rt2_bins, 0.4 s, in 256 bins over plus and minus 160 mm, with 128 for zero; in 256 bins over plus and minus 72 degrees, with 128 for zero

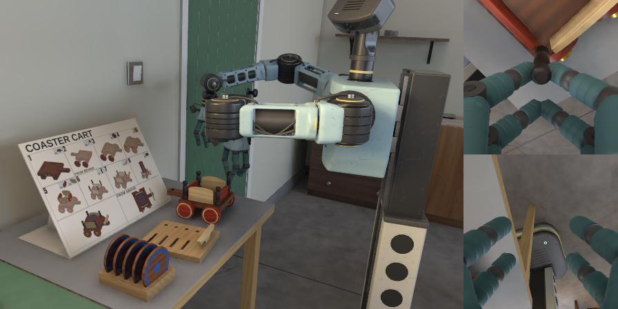R 561 -224 158, 1 -1 -100, -30 -95 0, 47, tips 19 -32 131, 19 32 131, -19 31 131, -19 -31 131. L 393 -18 121, -1 0 -100, 69 -72 -1, 5, tips 19 11 130, 19 -10 131, -19 -5 128, -19 5 128. Base. Camera 91 1117 533, 26 -92 -28, -96 -28 5

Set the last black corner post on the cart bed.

0 128 128 128 128 128 128 148 128 128 128 128 128 128 128 128 128 128 128 128 128 128 122 128 128 128 255 128 128 128 128 128 128 128 128 128 128 128 128 128 128 128
